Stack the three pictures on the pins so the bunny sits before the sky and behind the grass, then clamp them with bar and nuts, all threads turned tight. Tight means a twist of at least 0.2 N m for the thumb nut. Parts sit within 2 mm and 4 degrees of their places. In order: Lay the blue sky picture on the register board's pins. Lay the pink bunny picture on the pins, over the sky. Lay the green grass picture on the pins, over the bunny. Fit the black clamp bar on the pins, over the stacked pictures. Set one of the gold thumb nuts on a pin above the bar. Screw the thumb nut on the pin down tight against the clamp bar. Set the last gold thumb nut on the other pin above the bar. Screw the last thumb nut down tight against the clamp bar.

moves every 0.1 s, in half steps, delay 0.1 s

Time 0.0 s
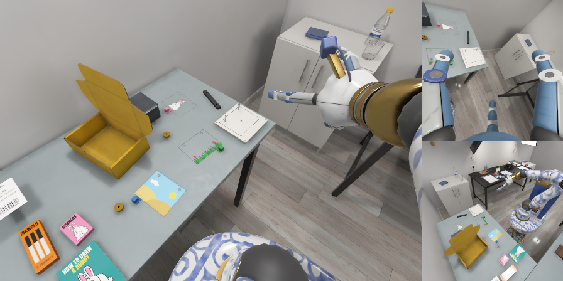C551 R550565336497552585600494507142t500418647i571541647m429541647e503520219

hold
B499498500
B497494500
B495489500
B492483500
B489478500
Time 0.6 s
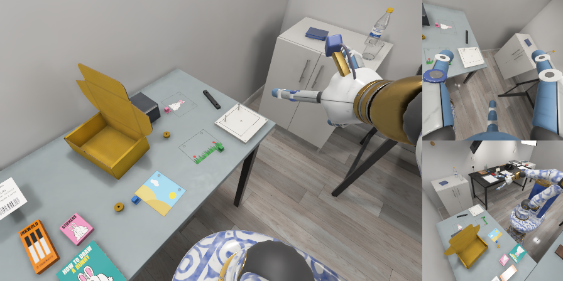C551 R553565338497552585600494507142t500418647i571541647m429541647e506520220

B487472500
B485468500
B483464500
B481462501
B481460501
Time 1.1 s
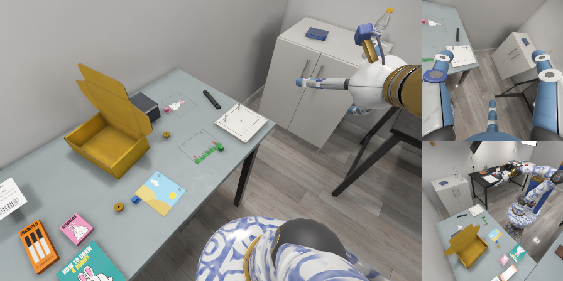C551 R569565348497552585600494507142t500418647i571541647m429541647e520520229

B480458500
B479457500
B479456500
B480457500
B480458500
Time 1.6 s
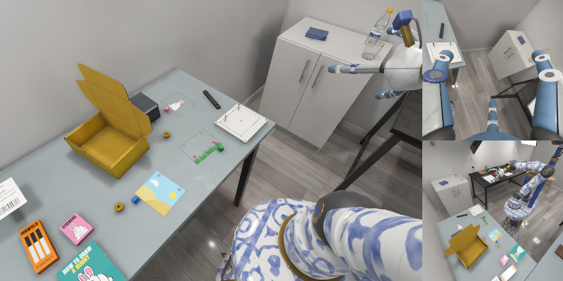C551 R591565361497552585600494508142t500418647i571541647m429541647e542520242

B481460500
B482463500
B484467501
B487472501
B489477500
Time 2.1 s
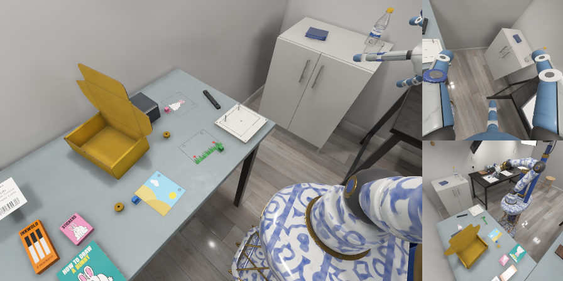C551 R610565372496552585600494508142t500418647i571541647m429541647e562520254

B491481500
B493486500
B496492500
hold
hold
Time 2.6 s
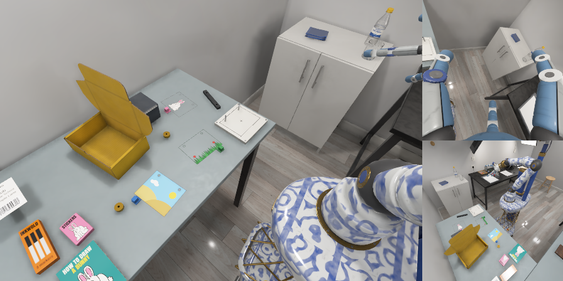C551 R617565376497552585600494508142t500418647i571541647m429541647e571520259

hold
hold
hold
R500498502
R501496510500502500500
R502494525502506500500
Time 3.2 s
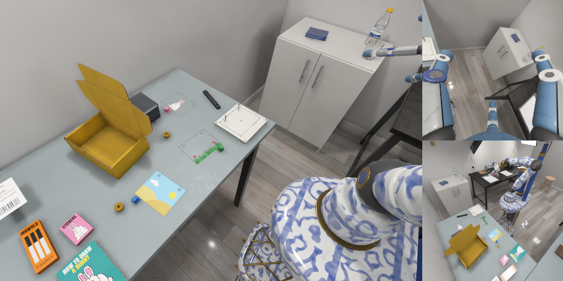C551 R617565376497552585600494508142t500418647i571541647m429541647e571520259

R504492539504510501500e500488526
R500490553504512499500e499484536
R484494570504510499500e510480542
R442504589504496499500e528476547
R394516589501478496500e540478542
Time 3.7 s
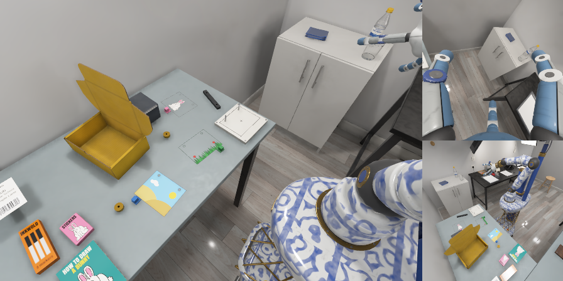C551 R616563388504550586600494500142t500418647i571541647m429541647e572516267

R361524568497464493500e544486529
R345526540497454492500e545490521
R332530518498448490500e543490521
R320534500496444489500e543490525
R311536482496440489500e540492530
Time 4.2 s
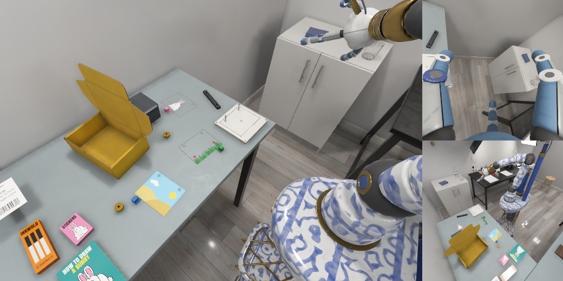C551 R579569404480553582594487531142t500418647i571541647m429541647e582512276

R306536461498436488500e533494535
R304534443500436488500e526494540
R310530432501440490500e520492545
R319524427503448492500e509492550
R331518429507458497500e496494552
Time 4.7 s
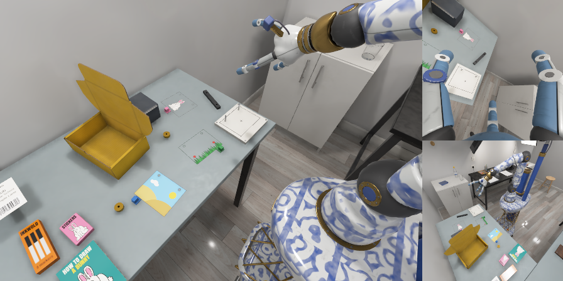C551 R528579392447559561563479575142t500418647i571541647m429541647e590509285

R340512430506470499500e484496554
R351510429506478501500e474498551
R361508425506484501500e463502543
R373512415504488499500e455504532
R383516404505488497500
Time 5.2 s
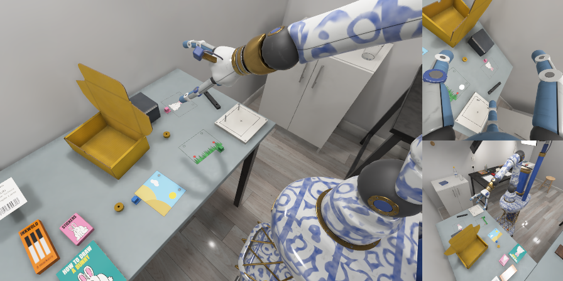C551 R486584373435557549542473587142t500418647i571541647m429541647e584509299

R396518396505490497500
R411522392505490495500
R425524390503492494500e449508492
R441526390503492492500e450508483
R455524394505492493500e459510480
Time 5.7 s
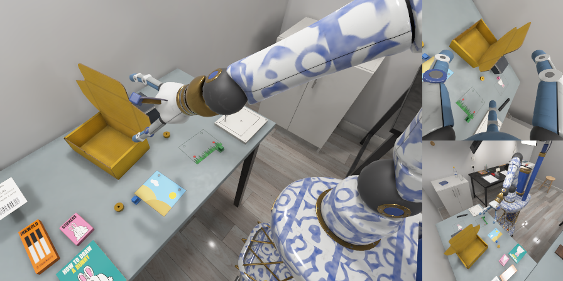C551 R460590346434559546534468589142t500418647i571541647m429541647e569511302

R466524404505494493500e462510480
R476522416505494495500e469510479
R483518427505494495500e475508480
R488514442503496494500e480506483
R494512457e486504486
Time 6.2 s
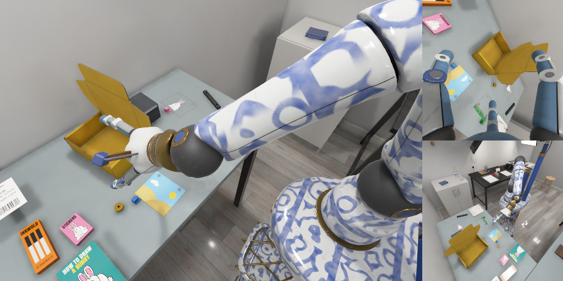C551 R451596321435561545526462589142t500418647i571541647m429541647e560513296

R498508471500498498500
R500502488
R498500498
hold
hold
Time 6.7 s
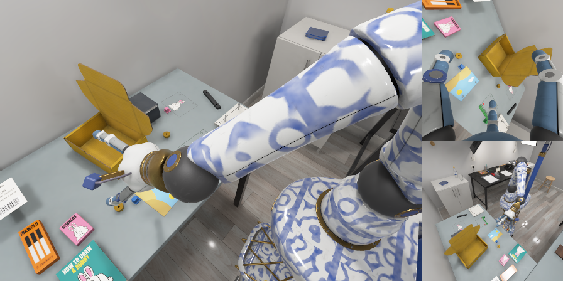C551 R451598314436562545525461589142t500418647i571541647m429541647e558514294

hold
R500500502t500505500i495497500m505497500
R495508503t500511500i491495500m509495500
R491544507t500512500i490494500m510494500
R488584510t500510500i491495500m509495500
R486608510502498500500t500507500i491495500m509495500
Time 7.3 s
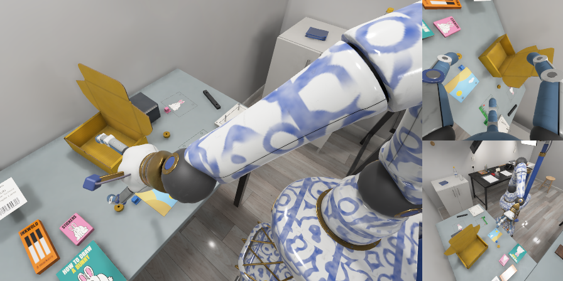C551 R450602315436562545525461589128t500428647i562536647m438536647e555515294

R489614508t500505500i491495500m509495500
R488608510t500505500i491495500m509495500
R486596510t500506500i491495500m509495500
R489574508t500507500i491495500m509495500
R491554509t500508500i490494500m510494500
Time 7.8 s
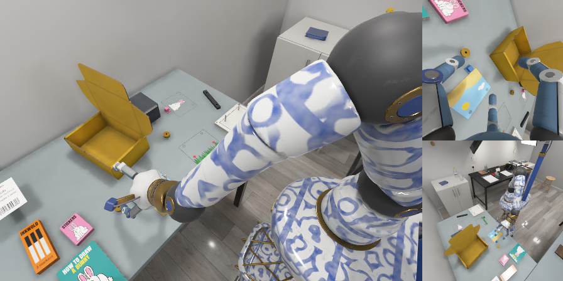C551 R446630318435561545524460588101t500438647i549529647m451529647e535527293

R493534507t500508500i490494500m510494500
R495520503t500508500i490494500m510494500
Rt500508500i490494500m510494500
R500500500t500508500i489494500m511494500
Rt500511500i489494500m511494500
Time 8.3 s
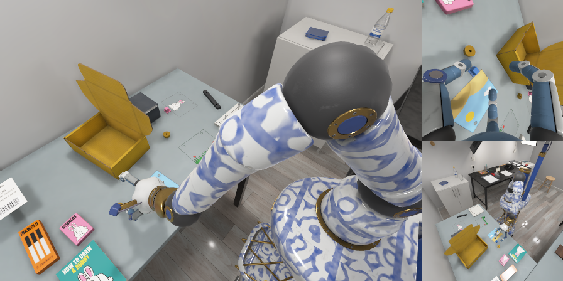C551 R444639319435561545524460589071t500450647i535520647m465520647e528532294

Rt500512500i489493500m511493500
Rt500513499i495497499m505497499
Rt500513499i494497499m506497499
Rt500513500
Rt500503499i494496498m506496498
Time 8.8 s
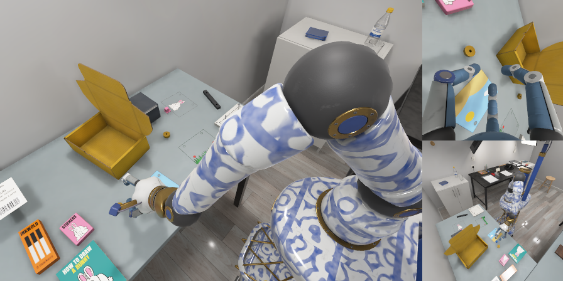C551 R444639319435561545524460589040t500468646i523513647m477513647e528532294

Rt500511496i482489492m518489492
R500502500t500503500i500500501m500500501
R496516497t500509498i493496497m507496497
R490530497t500496502i509505504m491505504
R488540496498502500500t500498501
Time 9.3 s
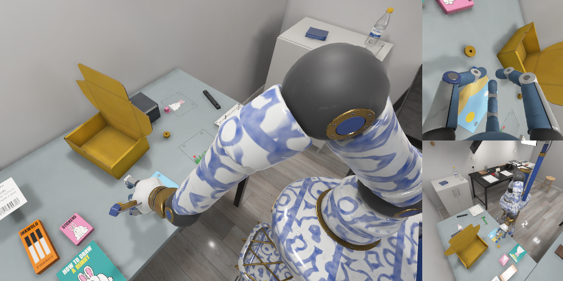C551 R443640319435561545524460589019t500479645i514508644m486508644e527533294

R490540497t500497502
R492536499
R494530499t500502500i498499500m502499500
R496522501t500507500i493496500m507496500
R498514502i495497500m505497500
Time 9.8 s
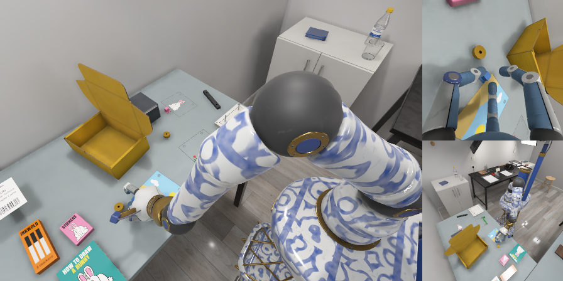C551 R441650318436562545525461589028t500478647i519511646m481511646e520541294

R498510502t500506498i493496497m507496497
R500506500t500512495i486492492m515492492
R500504500t500517491i479488486m521486486
R500504500t500517491m520486486
Rt500516491i489494492m520483485
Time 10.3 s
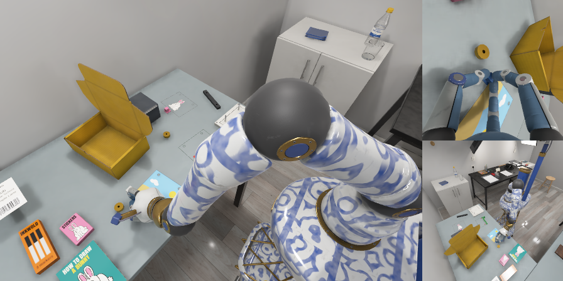C551 R440653318436562545525461589006t500486645i504502640m489510645e519543294

R500504500i490495494
R500506500i491496495m519482485
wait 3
Rm519481485
R500502500
R500484500
R500462500i491497496m518480485
R500444500t500514493i494499498m516481487
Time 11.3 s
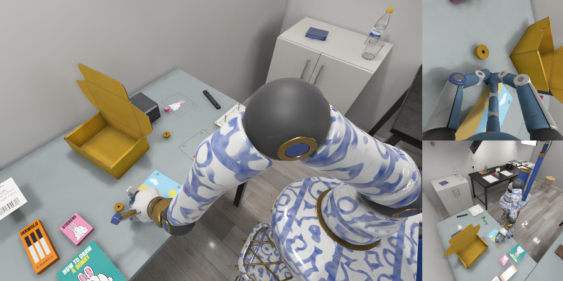C551 R440652318435562545525461589005t500486645i502501639m488509646e519542294

R502444500t500511495i497502500m512483490
R500458500t500513494i495501499m515482488
R500474500t500516492i494499497m517481486
R500488500t500518490i493496495m520481484
hold
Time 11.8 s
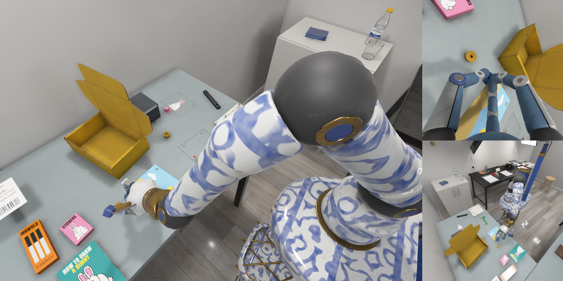C551 R440640318436562545525461589005t500485646i501502640m487508646e526534294

Rm519481484
hold
hold
R507482505500498500500i495497497m519480484
R520464515500494500500
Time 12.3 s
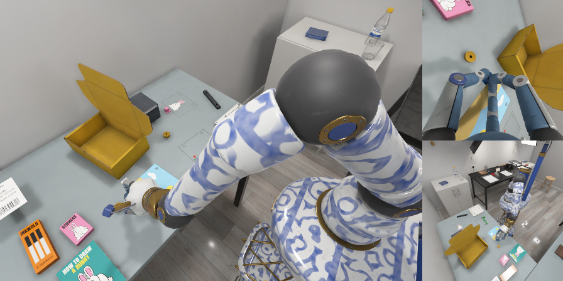C551 R440640318436562545525461589005t500485646i500501639m487508646e526534294

R551468538500484500500
R582484561500474498500
R598492573500464498500t499519489i496497497
R604494576500456500500
R603496572500452500500
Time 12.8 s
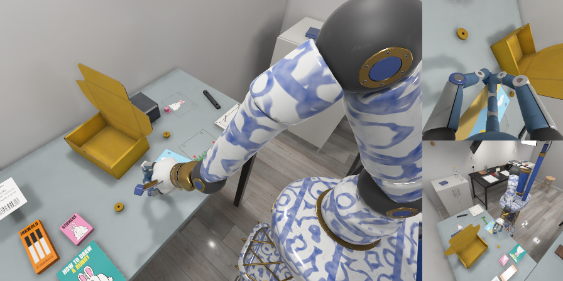C551 R456634330428562533508460591004t500485646i500501639m487507646e539524307

R597496569500452500500t499518489i497498498m519480483
R593494568500452500500
R589494568500450502500e583502581
R589496568500450502500e573510569
R591496570500448500500t499519490i498498499e560516561
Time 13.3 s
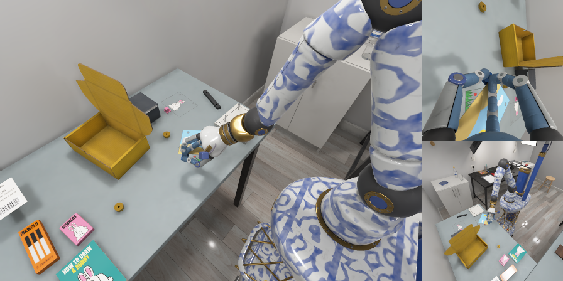C551 R481632347420561500469459586004t500485646i500501639m487507646e561520332

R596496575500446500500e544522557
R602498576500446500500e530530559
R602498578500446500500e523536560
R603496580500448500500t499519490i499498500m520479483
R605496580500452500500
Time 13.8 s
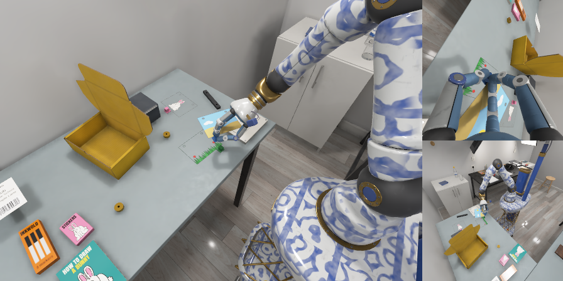C551 R507631365429560464433458561004t500485646i500501639m487507646e572526347

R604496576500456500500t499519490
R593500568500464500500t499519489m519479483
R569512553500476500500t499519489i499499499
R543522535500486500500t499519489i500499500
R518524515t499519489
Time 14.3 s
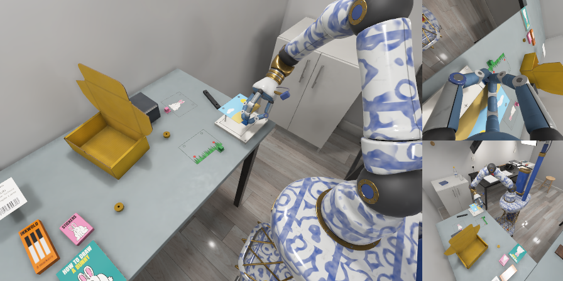C551 R532631383446560441416458534004t500485646i500501639m487507646e576538361

R505518505t500513493i490493492m518498490
R500508502t500493503i510504506m497511505
Rt500496503
Rt500501499i501498501m506503499
R500500500t500497502i505502503m498503502
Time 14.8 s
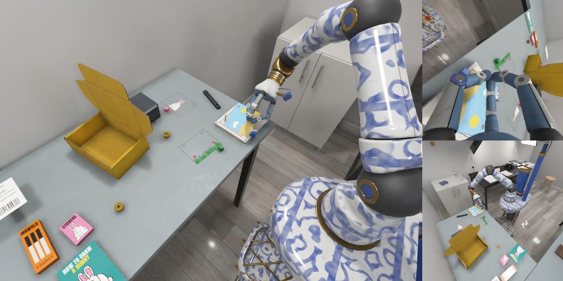C551 R534635385448560440415458532005t500487645i507505644m490504645e576542364

Rt500499501i502501501m499501501
Rt500505499i494497497m506497497
Rt500502501i501501501m499501501
Rt500504498i495497497m506497497
Rt500498501i503502502m497502502
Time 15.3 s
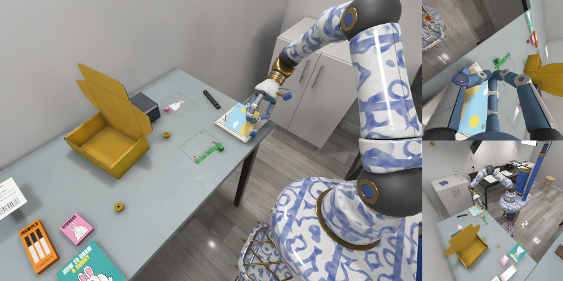C551 R535635385448561440415458532001t500490645i507504644m493504644e576542364

Rt500498501
hold
hold
R508502499506494501500t500498500i502501501m498501501
R516506498512490502500t500493500i507504501m493504501
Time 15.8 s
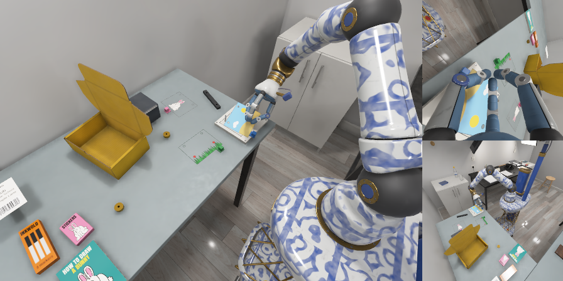C551 R534635385448561440415458532007t500488647i510505646m490506646e576542364

R519508497514486502500t500489500i510506500m490506500
R519510497516484500500m492505500
R516510498518484501500t500495500i505503500
R517508496518484501500
R514508498514486502500
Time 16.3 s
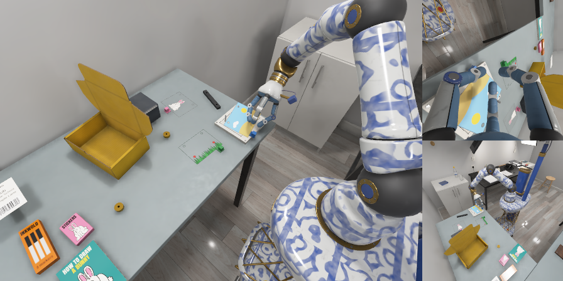C551 R539637385454568443413454515028t500477647i519511646m481511647e577540362

R510508498510490501500
R506506499
hold
hold
hold
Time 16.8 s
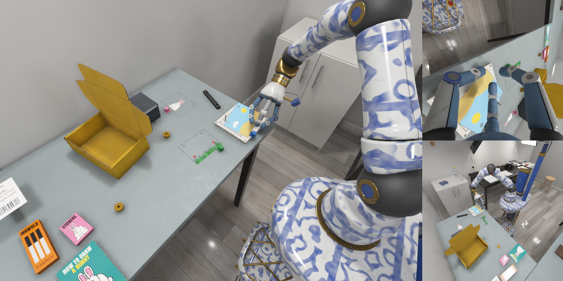C551 R542639385457572445412452505029t500477647i519511646m481511647e577538361

hold
R499516494
R498532490502500500500
R496538489
R495534493t500503500i498499500m503498500
R496526497t500508500i493496500m508495500
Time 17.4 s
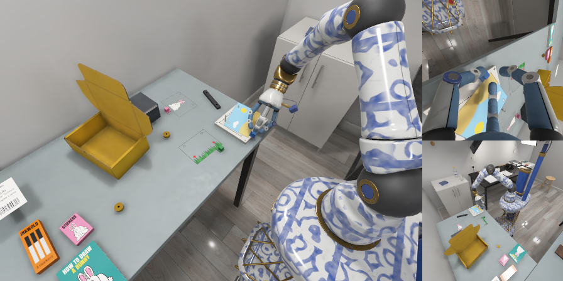C551 R541646383457572445413452505029t500477647i519511646m481511647e576540363

R498518500t500503499i498499499m503498499
R498510500t500508497i490494496m510494495
R500506500t500500501i497498500m501499500
R500504502t500498501m498500501
R500504502i499500502
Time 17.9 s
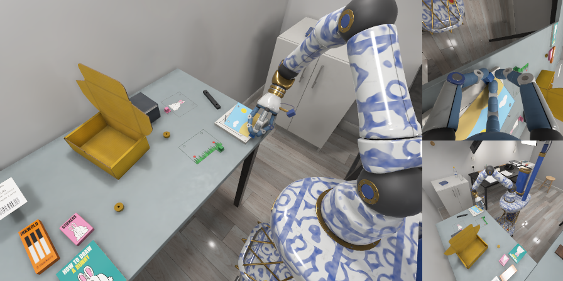C551 R541649383457572445413452505015t500482647i512507645m487509646e575543364

Rt500505498i497499499m504497498
R500502500t500513495i488493493m514492493
R500502500t500518491i482489487m521488487
Ri485491489m519487487
Rt500513494i490495494m516487490
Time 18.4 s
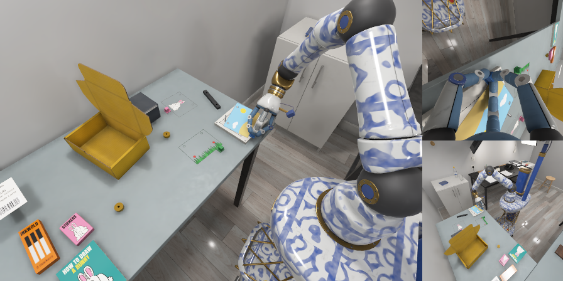C551 R541650383457572445413452505008t500485646i506504643m489509646e575544365

Rt500512495i491495495m515487491
Rm515487490
R500496500t500512494
R500484500
R500470500e508484489
